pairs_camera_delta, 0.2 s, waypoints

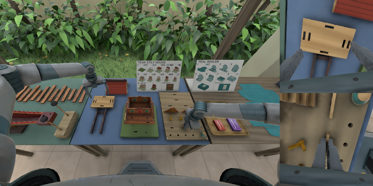R 337 255 764, 0 64 77, 0 77 -64, 5. L -331 11 835, 0 64 77, 94 -26 22, 128. Base. Head 0 50. Camera 1550, 0 -64 -77

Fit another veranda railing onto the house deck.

R: position x=-13 y=-29 z=-31 rotation rx=+0.1 ry=-3.3 rz=-3.9 grip=-5 | L: position x=+0 y=+0 z=+0 | base forward=+0 left=-1 turn_left=+0.0
